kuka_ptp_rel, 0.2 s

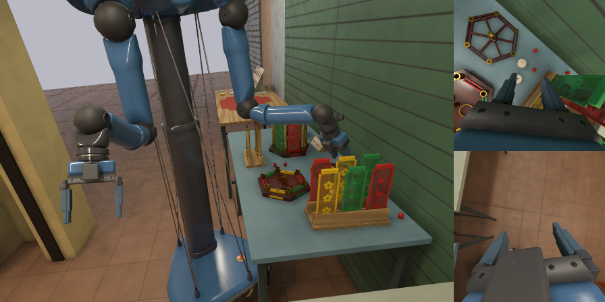R joints 31 -6 129 0 -92 -24, 424 -427 1097, 44 -27 -85, -18 -96 22, 94. L joints 22 0 98 -23 -82 -110, 437 450 958, 11 46 -88, 99 0 12, 51. Torso joints 845. Base. Camera 995 -378 1447, -79 44 -42, 52 85 -9

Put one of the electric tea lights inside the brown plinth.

L: PTP_REL {A1 2.49, A2 -1.09, A3 -6.88, A4 -0.38, A5 10.79, A6 -6.68}
